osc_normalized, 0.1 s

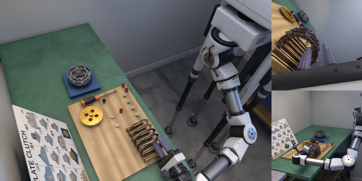R 618 153 122, 1 -100 0, -39 0 92, 30. Base. Camera 932 410 933, -35 -52 -78, -87 49 7

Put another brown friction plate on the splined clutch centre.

[0.000, 0.000, 0.000, 0.000, 0.000, 0.000, 1.00, 0.000, 0.000, 0.000]
